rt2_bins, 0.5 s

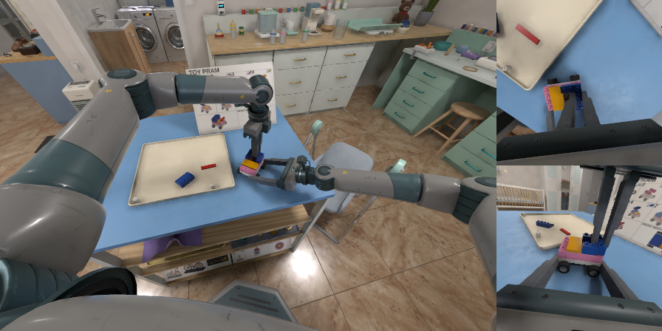R 594 68 821, 25 91 -34, 96 -26 0, 95. L 640 86 873, 0 0 -100, 96 -26 0, 15. Base. Head 12 49. Camera 132 15 1378, 64 13 -75, 20 -98 0

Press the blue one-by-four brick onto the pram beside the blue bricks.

0 128 128 128 128 128 128 86 128 128 123 128 128 128 255 128 128 128 128 128
